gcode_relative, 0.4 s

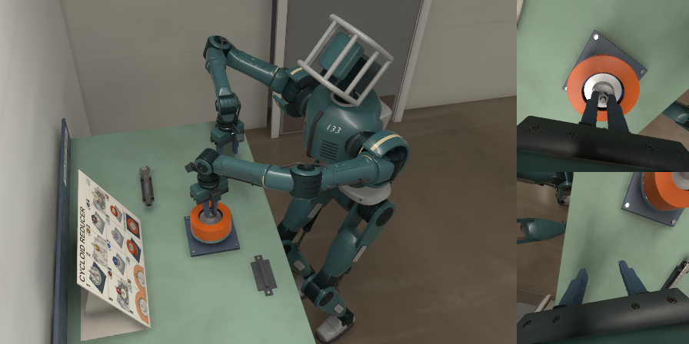R 358 -186 161, 0 0 -100, 98 18 0, 54. L 518 -28 115, 1 1 -100, -100 -1 -1, 16. Base. Camera 1072 1039 1408, -41 -60 -68, -84 55 3

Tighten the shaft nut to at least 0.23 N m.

T2 G91 G1 X-0.3 Y0.0 Z-0.2 A0.1 B0.3 C-47.8 S0.0
